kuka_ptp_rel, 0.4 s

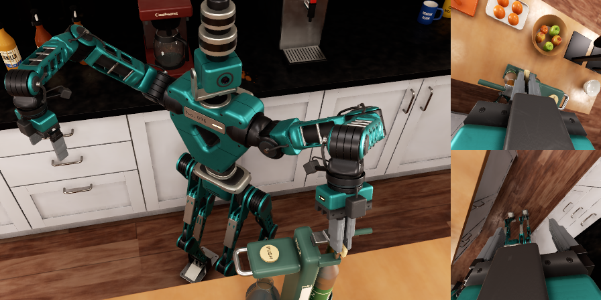R joints 143 27 -128 67 -46 102 -151, 483 -226 1274, 0 0 -100, 0 -100 0, 94. L joints 0 128 25 71 -72 100 -130, 384 538 1359, 33 27 -90, 81 -57 13, 10. Torso joints 228. Camera 893 601 2093, -58 -38 -72, -55 83 1

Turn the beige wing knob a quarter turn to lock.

R: PTP_REL {A1 0.09, A2 0.09, A3 0.00, A4 0.16, A5 0.00, A6 -0.03, A7 0.06}
L: PTP_REL {A1 3.13, A2 -4.16, A3 1.69, A4 2.85, A5 -1.45, A6 -1.27, A7 -11.49}
L: GRIP(8.3)
